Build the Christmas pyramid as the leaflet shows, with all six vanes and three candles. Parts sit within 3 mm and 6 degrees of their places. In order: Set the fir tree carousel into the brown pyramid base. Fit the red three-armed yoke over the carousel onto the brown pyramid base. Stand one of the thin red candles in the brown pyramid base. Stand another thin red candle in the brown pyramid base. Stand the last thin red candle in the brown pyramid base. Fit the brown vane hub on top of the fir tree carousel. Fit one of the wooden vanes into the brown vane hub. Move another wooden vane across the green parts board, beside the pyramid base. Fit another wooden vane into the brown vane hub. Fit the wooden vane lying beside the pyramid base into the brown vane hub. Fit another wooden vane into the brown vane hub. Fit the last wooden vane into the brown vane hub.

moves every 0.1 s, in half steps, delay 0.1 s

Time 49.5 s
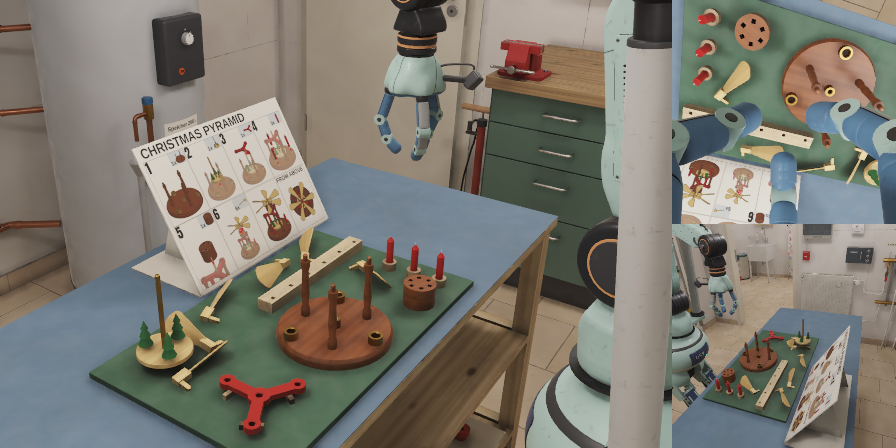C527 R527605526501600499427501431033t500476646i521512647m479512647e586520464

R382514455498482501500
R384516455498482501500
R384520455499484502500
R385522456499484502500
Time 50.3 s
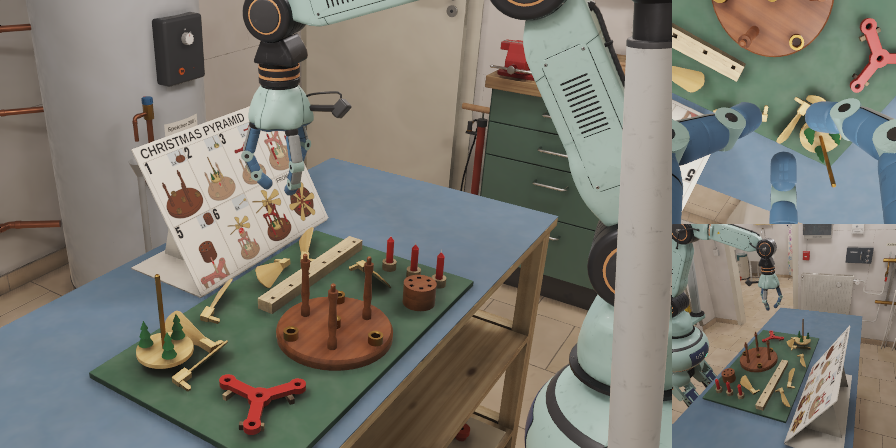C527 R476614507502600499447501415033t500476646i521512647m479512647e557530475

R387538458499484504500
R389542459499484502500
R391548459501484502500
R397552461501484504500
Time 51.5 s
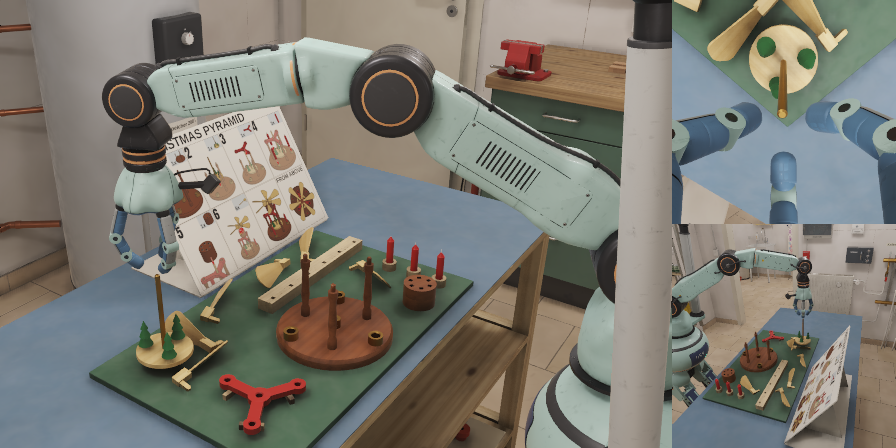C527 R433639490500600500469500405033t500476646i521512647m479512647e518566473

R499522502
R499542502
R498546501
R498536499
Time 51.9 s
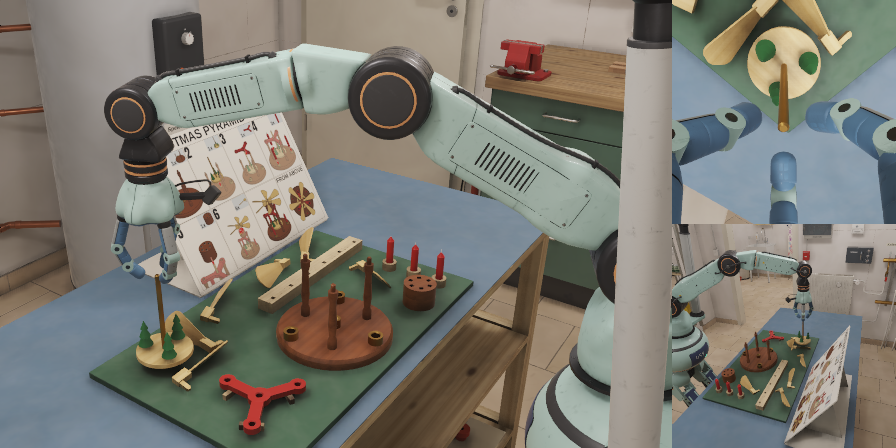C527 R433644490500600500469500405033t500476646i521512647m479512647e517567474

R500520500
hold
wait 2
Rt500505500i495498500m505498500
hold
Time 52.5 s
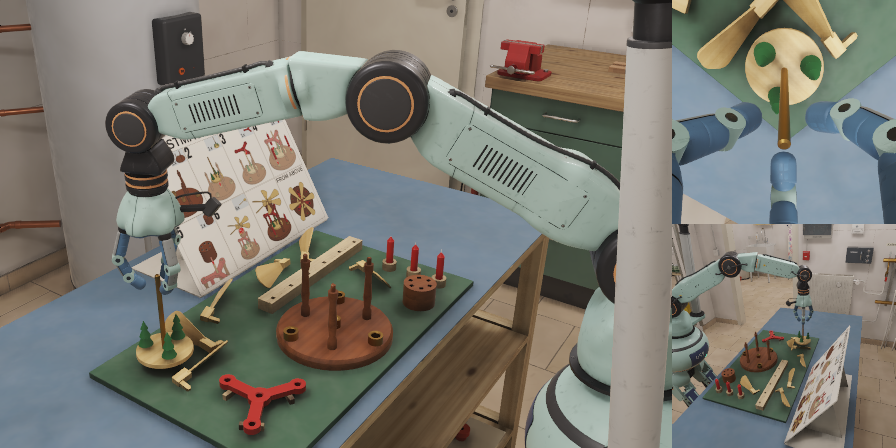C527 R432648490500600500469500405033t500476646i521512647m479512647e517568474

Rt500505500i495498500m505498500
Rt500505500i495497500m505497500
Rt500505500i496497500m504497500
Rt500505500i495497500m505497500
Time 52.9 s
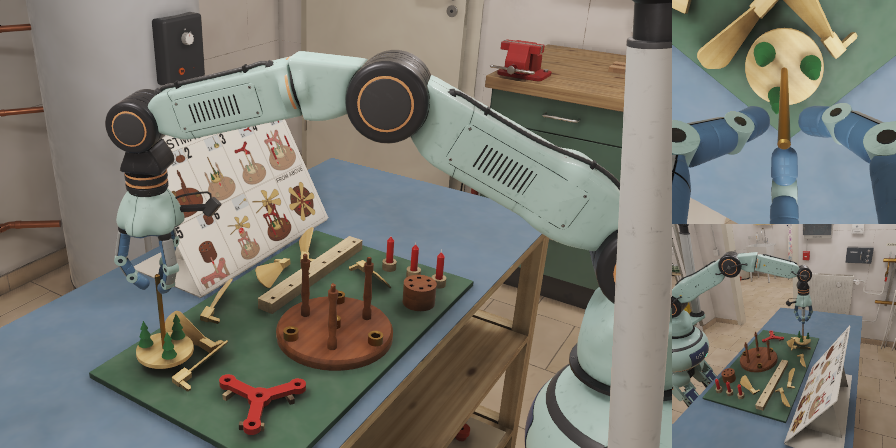C527 R432648490500600500469500405021t500482646i516510647m484510647e517568474

Rt500505500i495497500m505497500
Rt500505500i495497500m505497500
Rt500505500i495497500m505497500
Rt500505500i495497499m505497499
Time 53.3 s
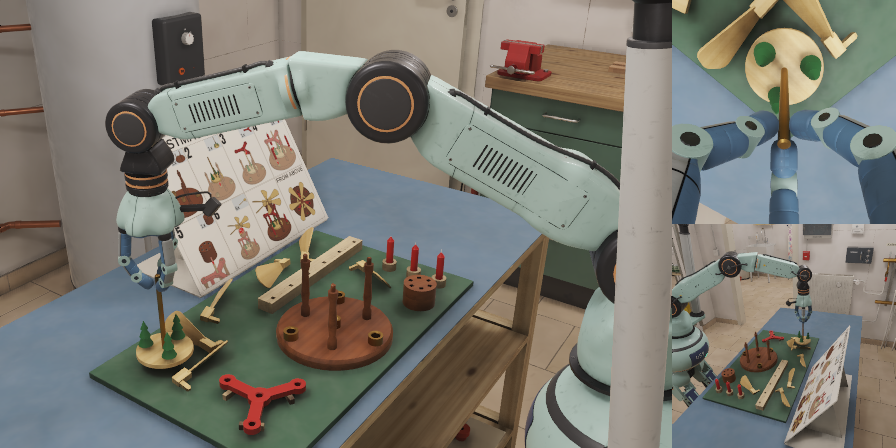C527 R432648490500600500469500405008t500488647i510506647m490506647e517568474

Rt500501500i498499499m502499499
Rt500508495i488493492m511493492
Rt500516490i479487485m521488485
Rt500521486i473484478m526485479
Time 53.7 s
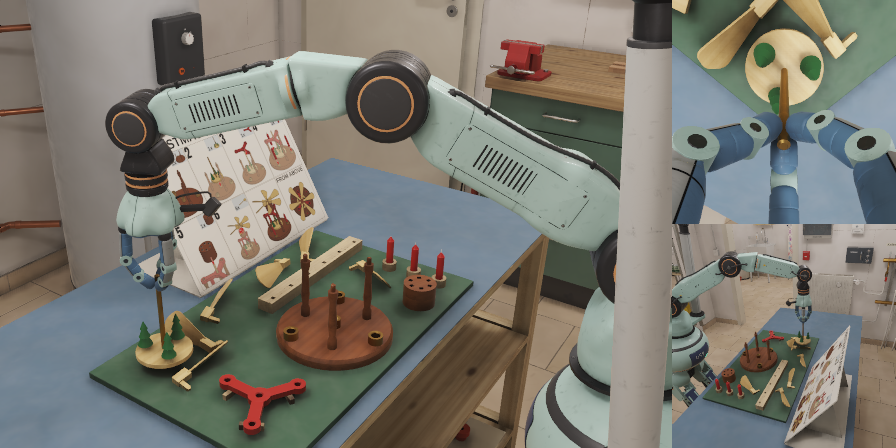C527 R432648490500600500469500405003t500490647i508505647m492504646e517568474

Rt500515491i481488486m519489487
Rt500514492i482489487m517489488
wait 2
R500484500
R500470500
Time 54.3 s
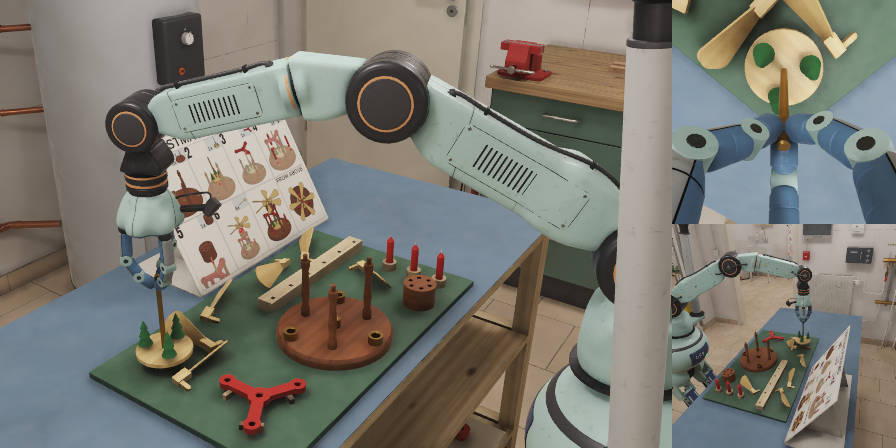C527 R432648490500600500469500405002t500491646i508505646m493504646e517568474

R500464500
R500468500t500515491i481488486m519489486
R500480500t500517490i479486484m521487485
Rt500519488i477485481m523486482
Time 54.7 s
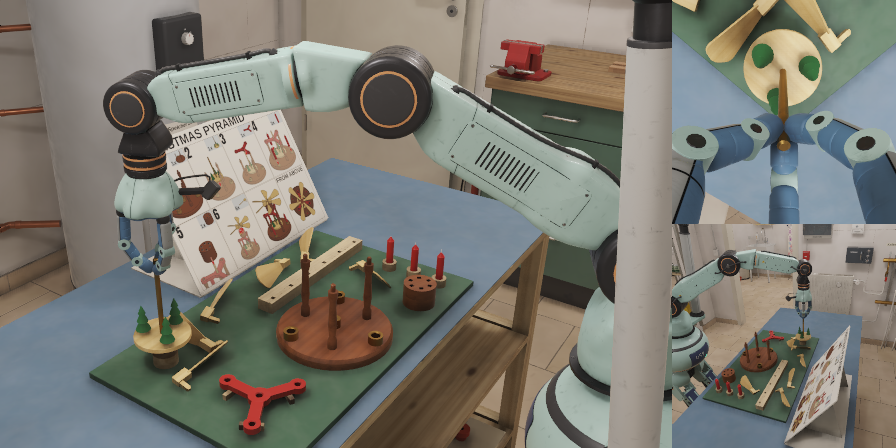C527 R432640490500600500469500405002t500491646i508505646m493504646e518567474

Rt500520487i475484480m524485481
hold
R504498501
R519480505
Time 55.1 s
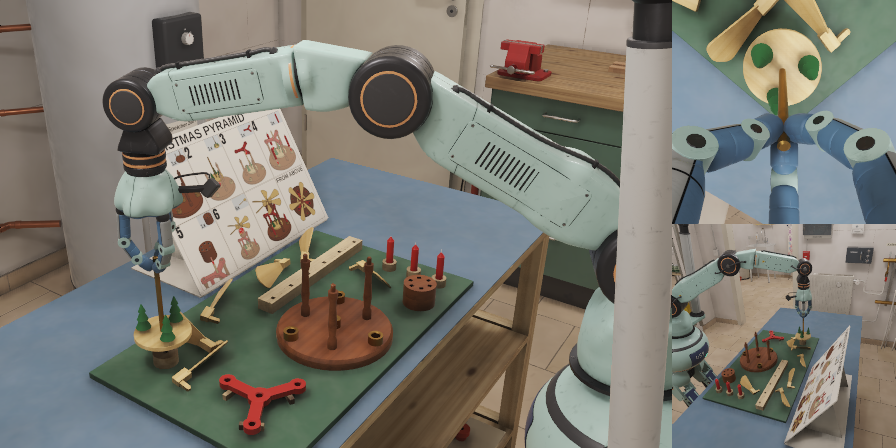C527 R432640490500600500469500405001t500491646i507505646m493504646e518567474

R540460513
R567442522500502500500
R586432527
R598434530
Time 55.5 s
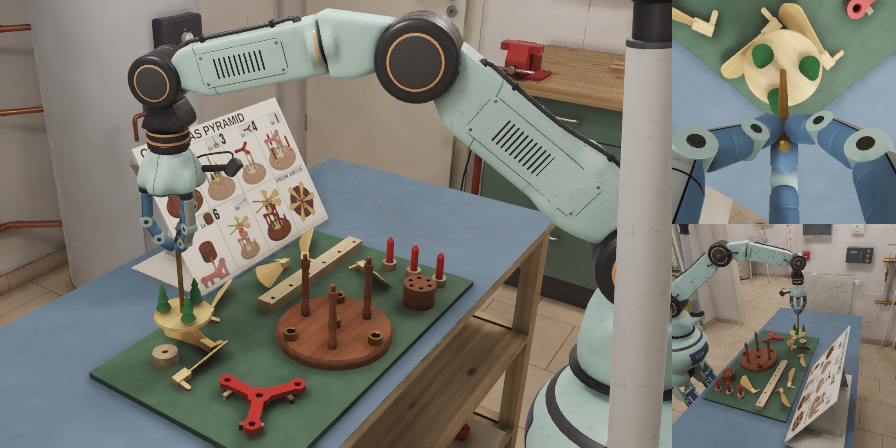C527 R443631494500600500468500405001t500491646i507505646m493504646e525555474

R603440533
R607450534
R611456535
R613464536499502498500
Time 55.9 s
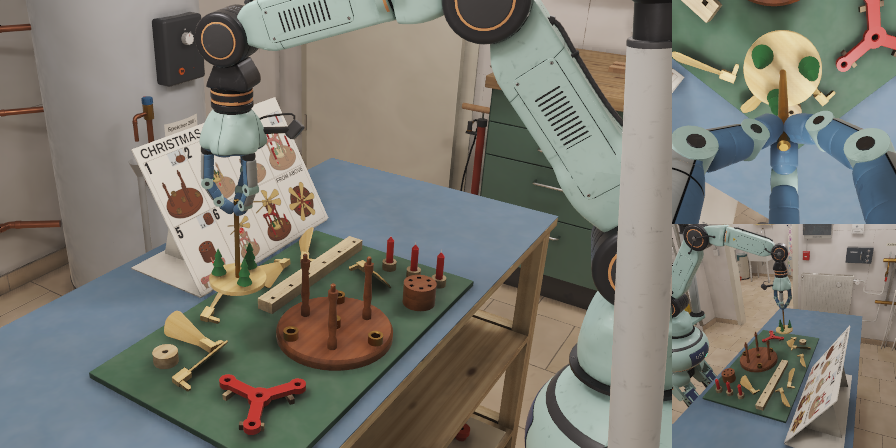C527 R465619501499600500468500405001t500491646i507505646m493504646e545537475

R613472536
R613480536
R611490535
R588512527501502498500
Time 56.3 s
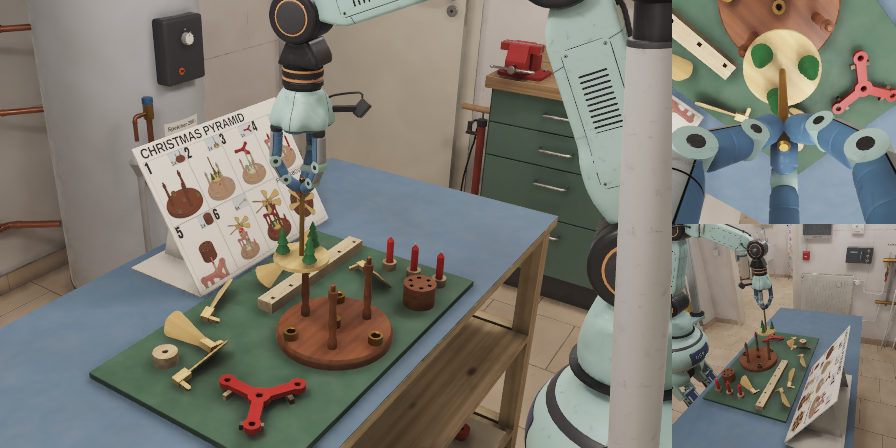C527 R490613508499600499467499406001t500491646i507505646m493504646e564527473

R557534519
R526552511
R507564504
R500568500
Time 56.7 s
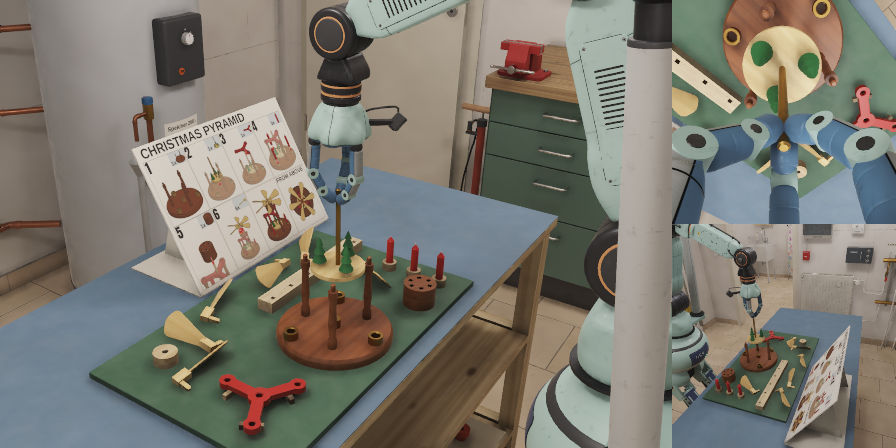C527 R501622511500600499466499406001t500491646i507505646m493504646e572524472

R498564499
R498558499
R500550500
R500528500i476484480
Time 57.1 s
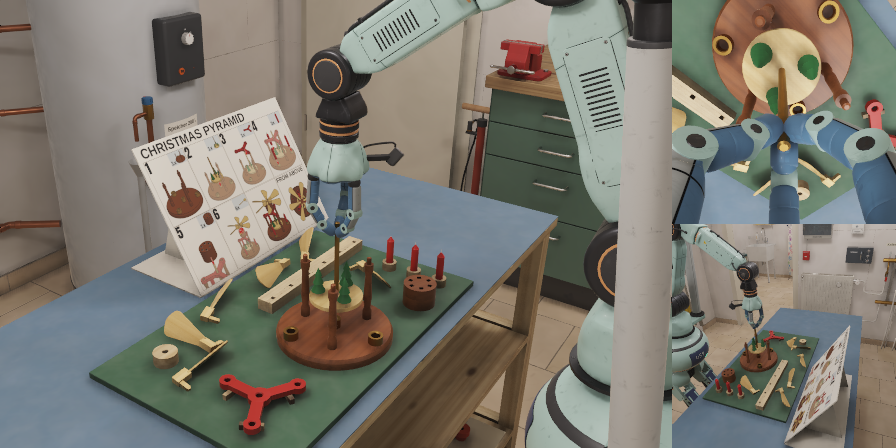C527 R501635511500600499466499406001t500491646i507505646m493504646e566526474

R500510500t500518489i479485483m521486484
Rt500516491i481486486m518488487
Rt500514492i483487488m516489488
hold
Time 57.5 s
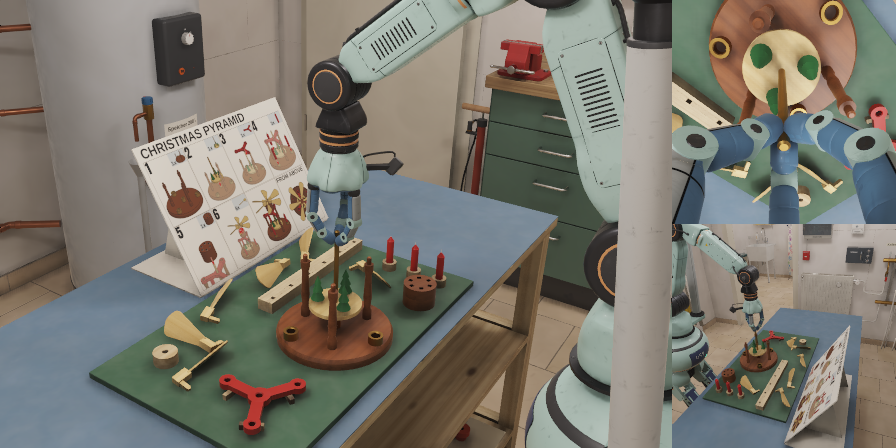C527 R501638511500600499466499406002t500491646i508504646m493504646e565527475

R500504500499500502500
R500510500
R500514500499500502500
R500516500t500516491i482487486m517488487
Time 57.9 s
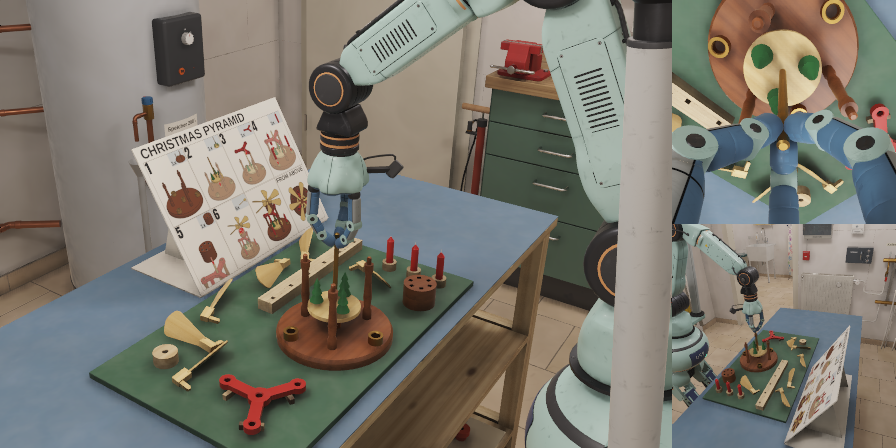C527 R500639511499600499466499406002t500490646i508504647m493504646e564527476

R500518500t500518489i479486484m520487485
R500516500t500520488i477485482m522486483
R500510500t500521487i476484480m523485481
hold
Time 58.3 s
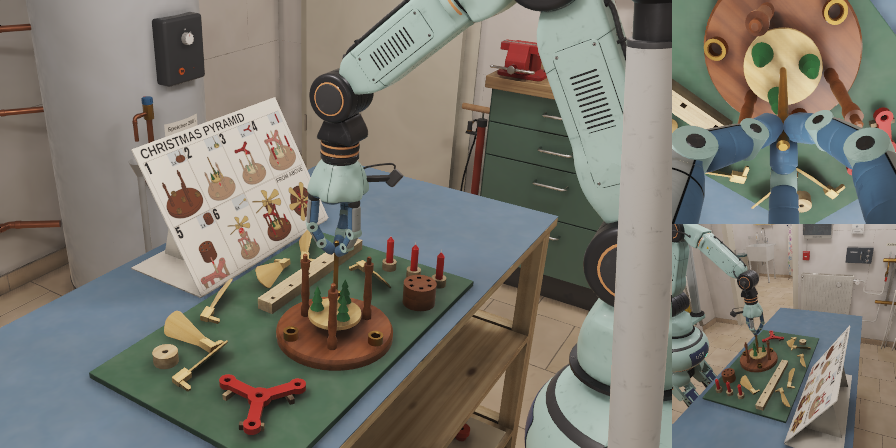C527 R500643511499600499466499406002t500490646i508504646m493504646e563528477

hold
Rt500516490i482488486m518488487
Rt500506497i493495496m506496496
Rt500499500i501500500m499500500
Rt500497500i503502500m497502500
Rt500495500i504502500m496502500
Rt500488500i511507500m489507500
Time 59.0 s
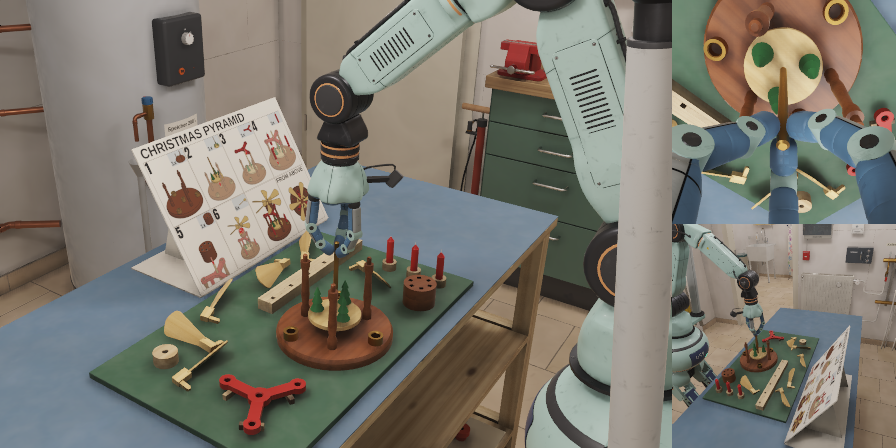C527 R500643511499600499466499406007t500488646i510505647m491505646e563528477

Rt500490500i510506500m490506500
Rt500494500i507504500m493504500
hold
hold
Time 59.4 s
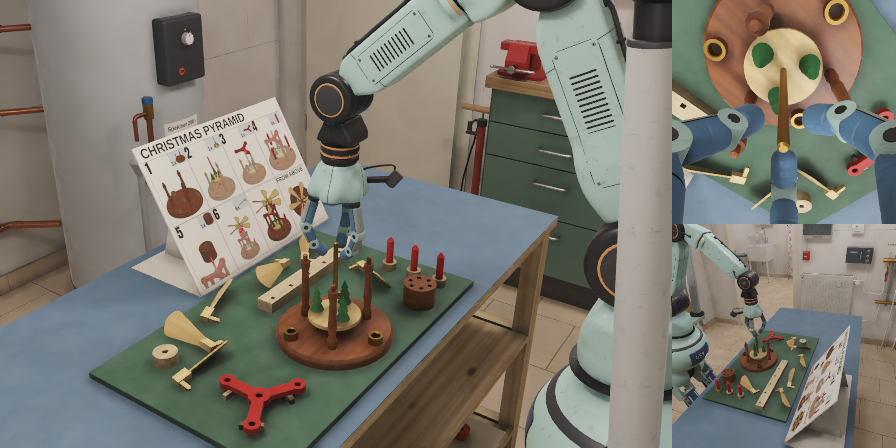C527 R500643511499600499466499406029t500477646i520511646m481511646e563528477

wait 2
R500478500t500493500i506504500m494504500
R495456495
R476454475500496500500t500495500i505503500
R453468451500492500500
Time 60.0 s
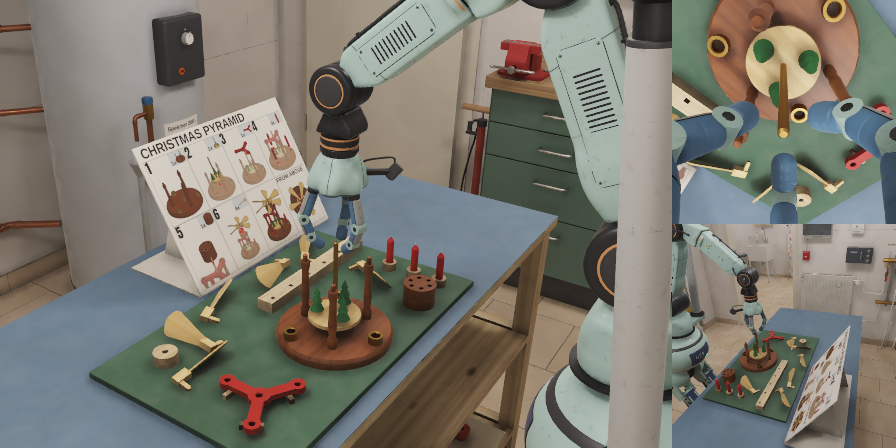C527 R500638511499600499466499406038t500472646i523514647m477513646e565527475

R440498431500488500500
R438528422500486500500
R443550419500486500500
R449562418500488500500
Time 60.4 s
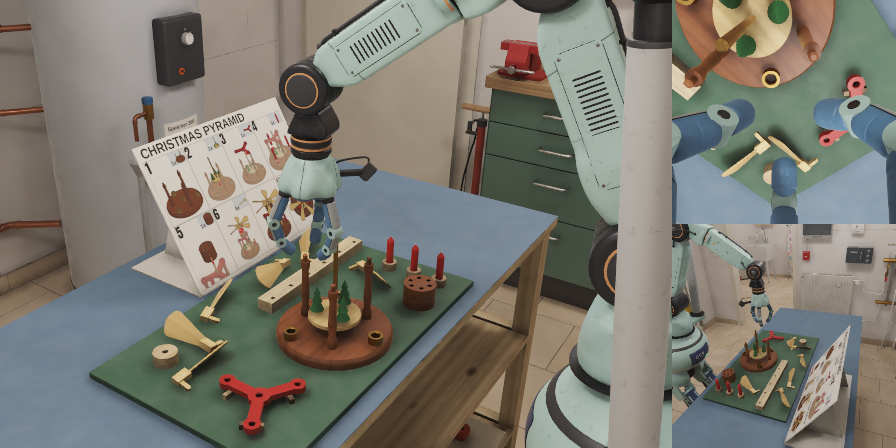C527 R488637497499600500474499403042t500471646i525515647m475515646e560528473

R457568420500486500500
R461574422499486502500
R467578421499486502500
R472576426499486502500
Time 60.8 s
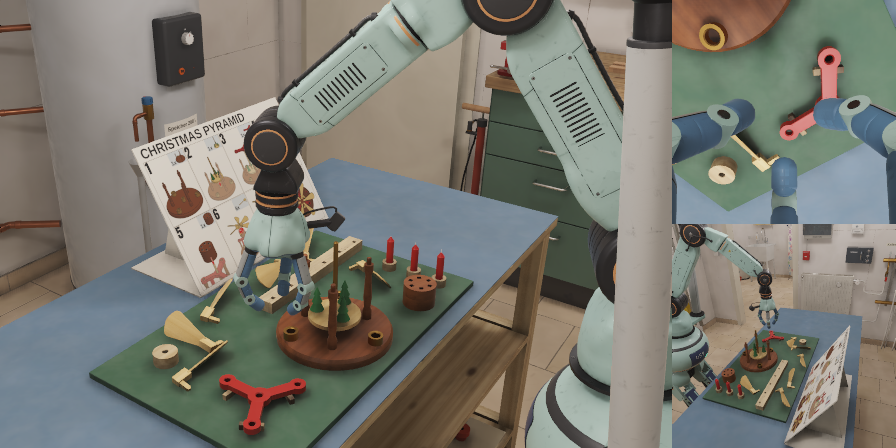C527 R478652480500600500484500401042t500471646i525515647m475515646e547535469

R478566441499486502500
R486558457500490500500
R492548475
R495538488498498501500
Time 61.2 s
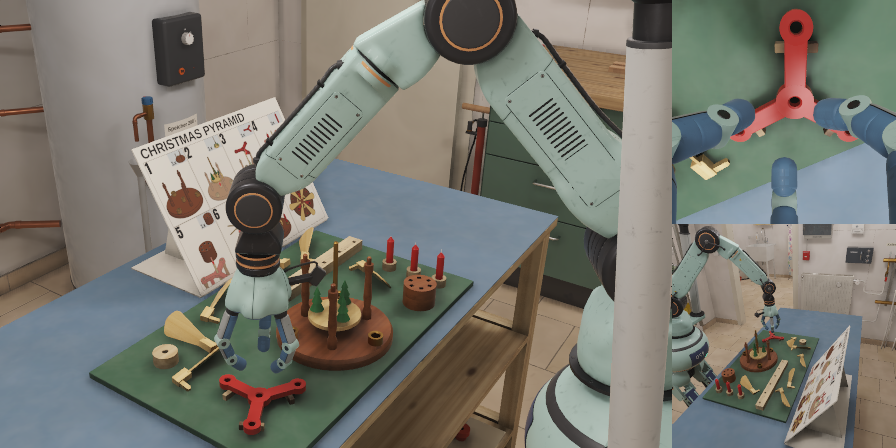C527 R473667467500600500493500400042t500471646i525515647m475515646e536542465

R499522496
hold
R500500500
hold
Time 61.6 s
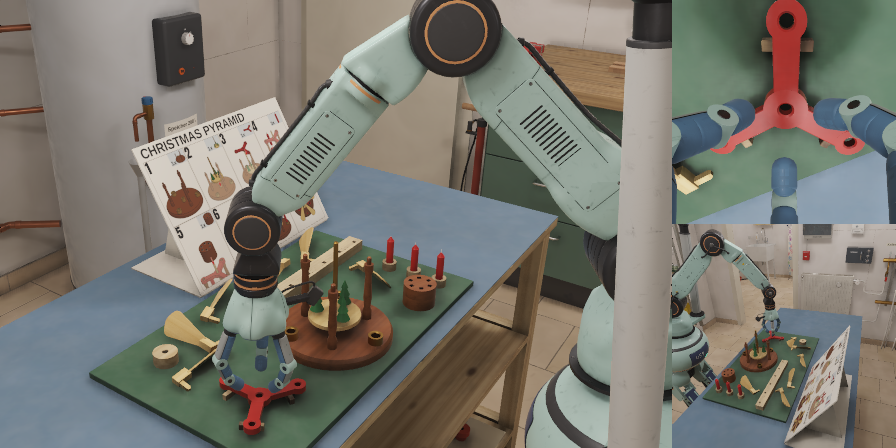C527 R473672465499600499494499400042t500471646i525515647m475515646e533545465

R500502500
R500512500502500499500
R500524500
R501528498
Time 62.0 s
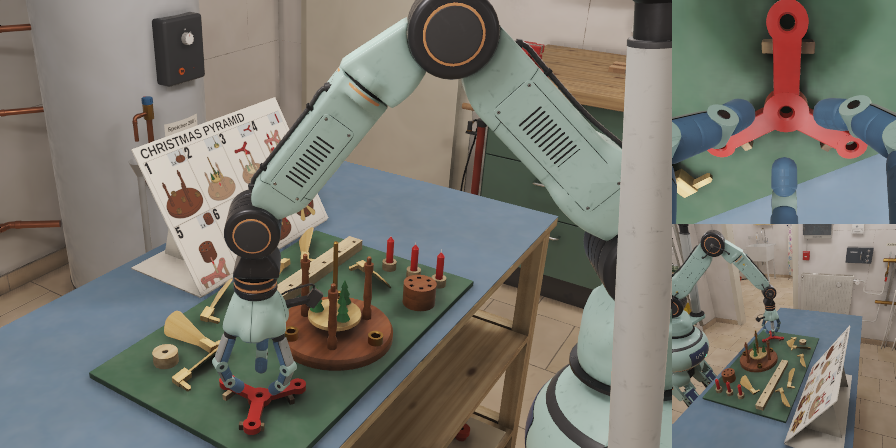C527 R473674465500600500494500400042t500471646i525515647m475515646e532545465

R501524498
R500514500
hold
hold
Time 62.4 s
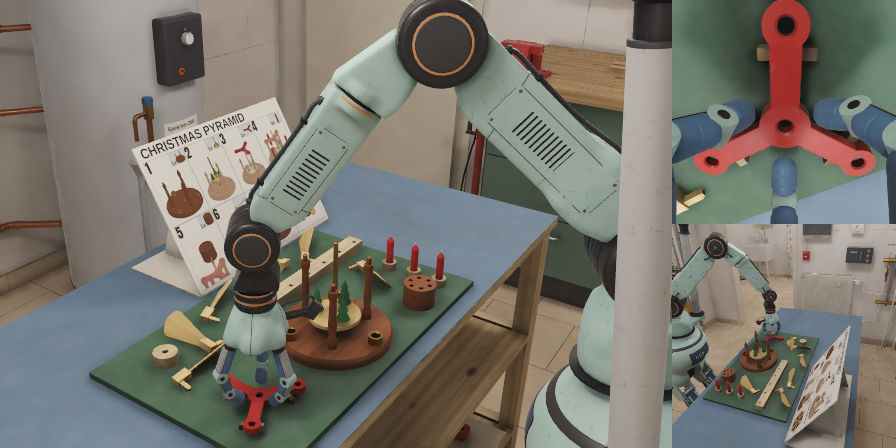C527 R473678465500600501494500400042t500471646i525515647m475515646e530548465

hold
Rt500512500i490494500m509494500
hold
Rt500510500i490494500m510494500
Rt500504498i493496497m506497497
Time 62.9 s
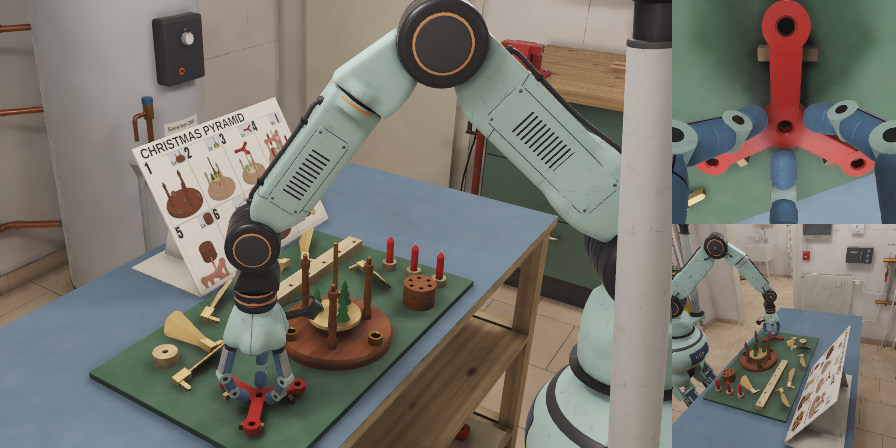C527 R473678465500600501494500400025t500481647i519511647m482510647e530548465

R500502500m504498497
Rt500506498i491495496m508496497
Rt500507498i491495496m509495497
R500502500t500508498i489494496
Rt500508497i488493495m511494495
Rt500509496i487493494m512493494
Rt500510495i486492493m513493493
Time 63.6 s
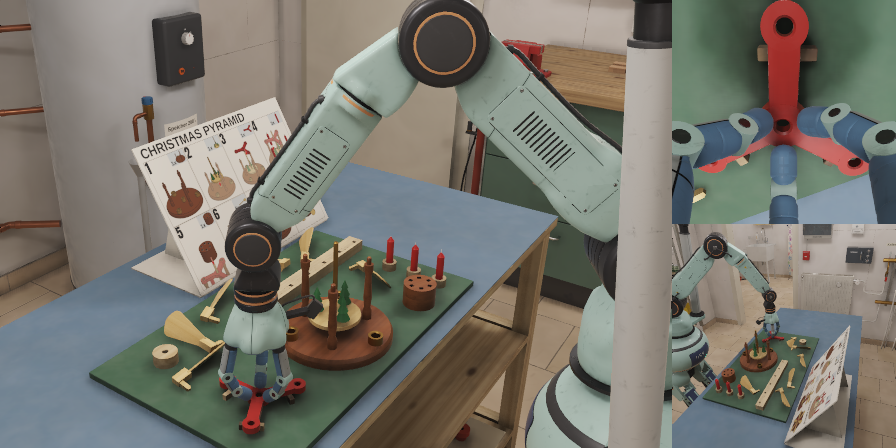C527 R473678465500600501494501400019t500483646i516509647m485509646e530548465

R500496500t500511495i485492492m514492493
R500484500t500512494i484491491m515492491
R500474500
R500472500t500509496i488493494m512494494
R500478500
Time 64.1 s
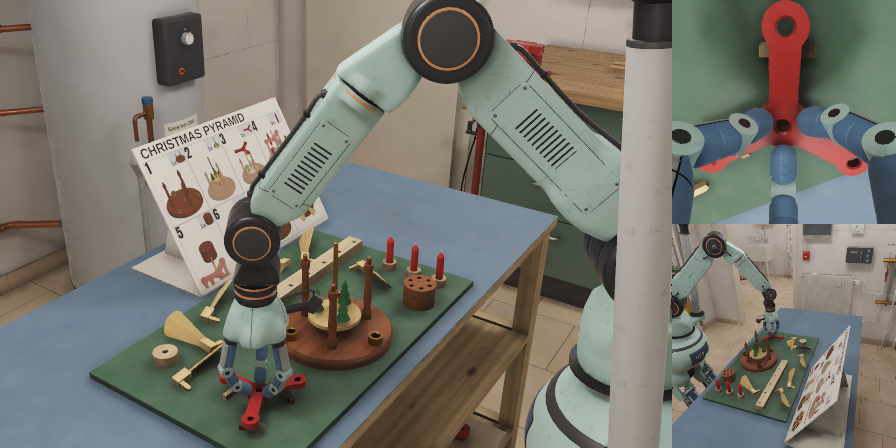C527 R473675465500600501494501400019t500483646i516509647m484509646e532546465

Rm511494494
Rt500508496
Ri489493494
hold
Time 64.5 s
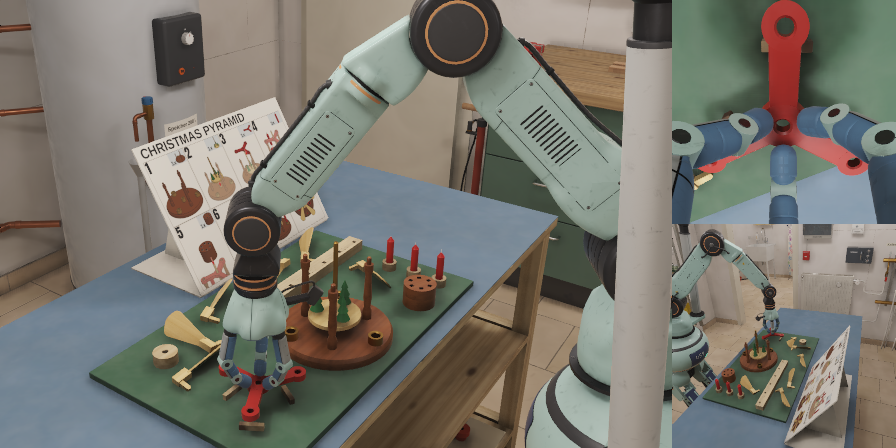C527 R473672465500600501494500400019t500483646i516509647m484509646e533545465

R503488505500510500500
R508468510500528500500
R515444521500550500500
R522426533498568499500
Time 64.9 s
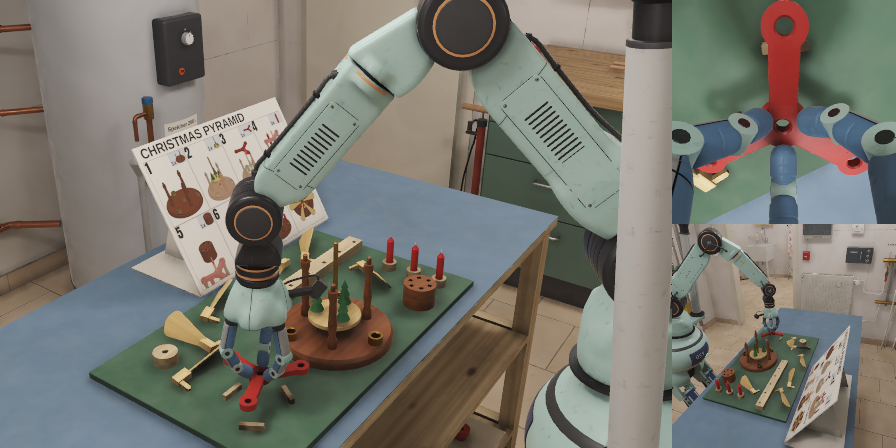C527 R474667466500600501480501402019t500483646i516509647m484509646e535543465

R528416542498580499500t500510496i487493493m512493494
R531414549501584498500t500511495i485492492m514492492
R533418556501584498500t500512494i484491491m515491491
R537422563500586500500m516491491
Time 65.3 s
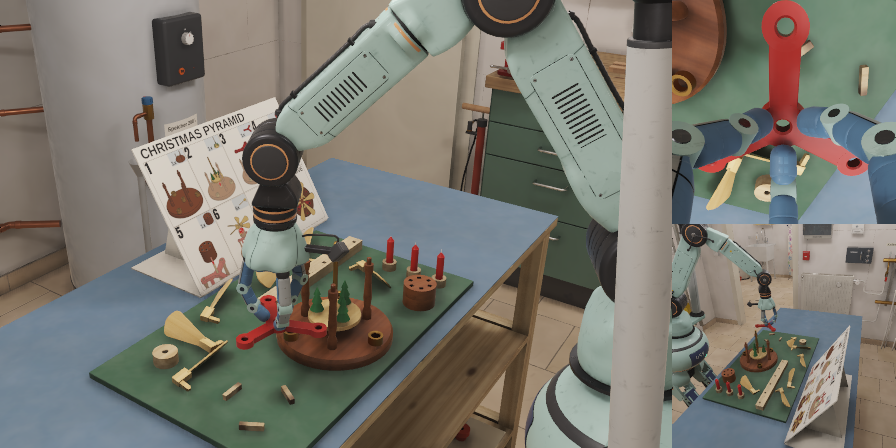C527 R480649476500600500428500430019t500483646i515509647m484509646e548534467

R540428570500584500500
R542434575501584498500m515492491
R543444580499584498500
R545456582501584498500
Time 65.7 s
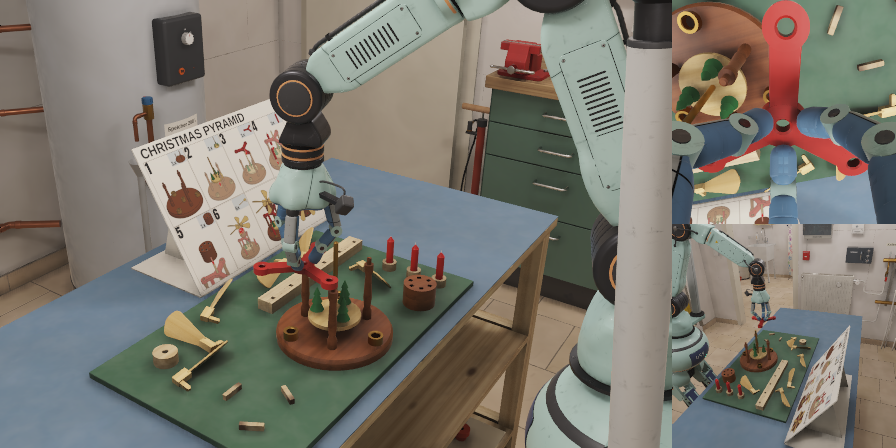C527 R489634492500600500401500487019t500483646i515509647m484509646e561527470

R543472580501580498500
R542488575500576500500
R530508558502558501500
R518524534502532499500
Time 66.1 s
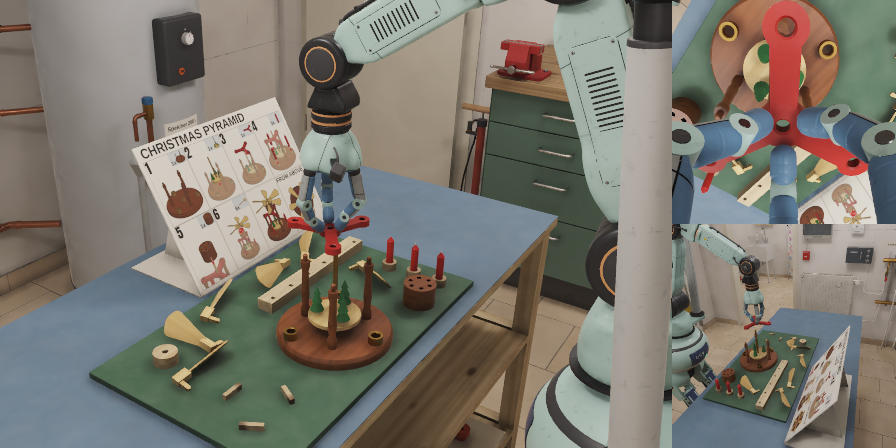C527 R498629508500600499410500544019t500484646i515509647m484509646e567525473

R509526515501514498500t500510495i486492492m513493493
Rt500508496i489493494m511494494
R500504500
R500500500502500501500
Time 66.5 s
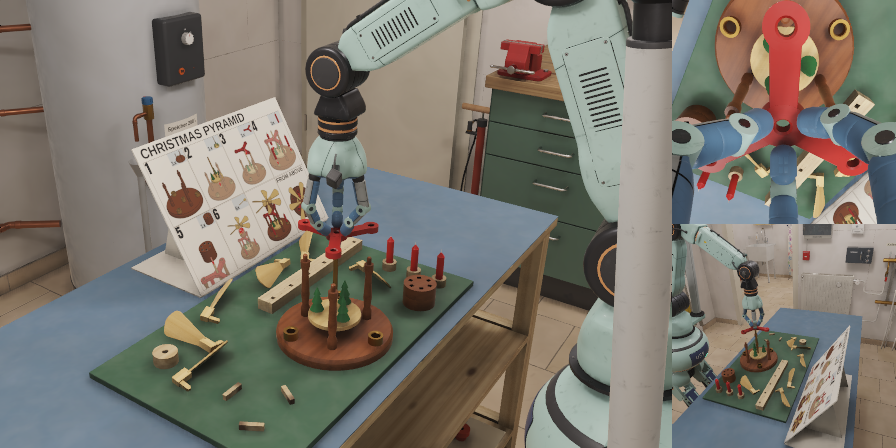C527 R500633511501600499416501554019t500483646i515509647m484509646e566526474

Rt500509496i488493494
hold
R500504500
R499512502500498500500
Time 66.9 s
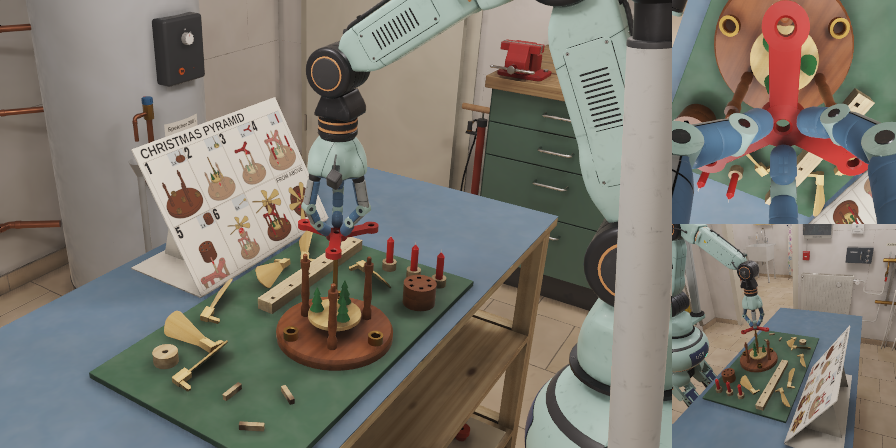C527 R500633511501600500416500554019t500483646i515509647m484509646e566526474

R499518502
R499518502499500502500
R500522500
R501532498
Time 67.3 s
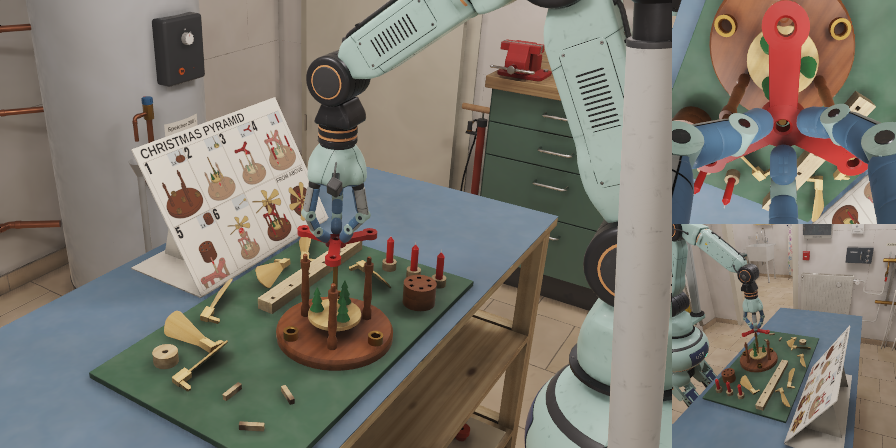C527 R500637512500600500415500553019t500483646i515509647m484509646e565527475

R500538500
R499536502
R500528500
R500522500
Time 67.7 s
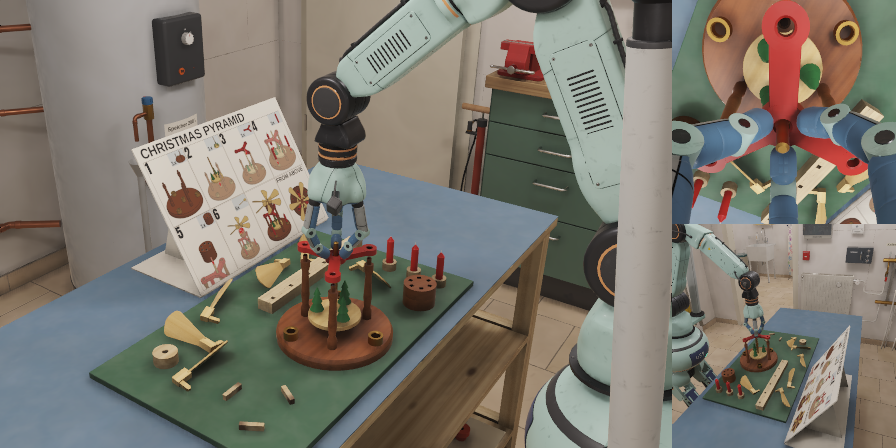C527 R500644512500600500415500553019t500483646i515509647m484509646e562528477

R500518500
R500520500
R500516500
hold
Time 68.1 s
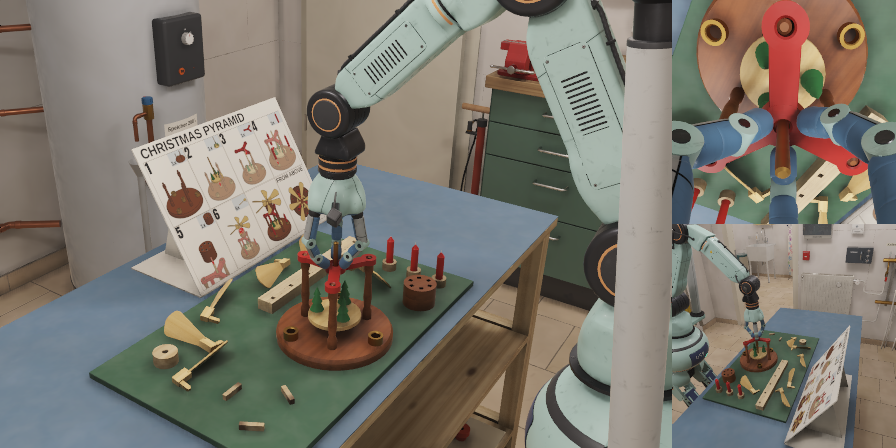C527 R500649512500600500415500553019t500483646i515509647m484509646e560530478

Ri487492493m512493494
Ri488493493m511494494
Rt500510495i486492492m513493493
Rt500508496i488493493m511494494
Rt500501498i496497497m504498497
Rt500493500i504502499m496503500
Rt500491501i507504500m493505501
Rt500491501i508505501m492505501
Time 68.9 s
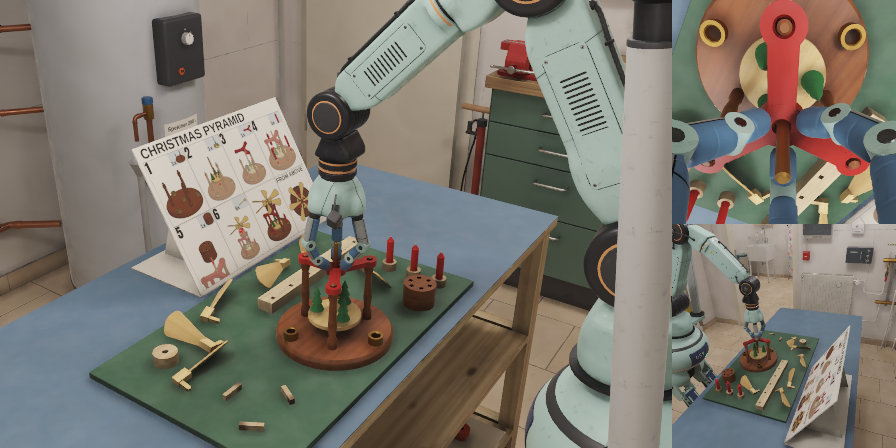C527 R500649512500600500415500553023t500480646i516509645m483509646e559530478

Ri505503501m495503501
Rt500498500m498501500
hold
Rt500501500
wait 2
R500478500t500504500i496498500m504498500
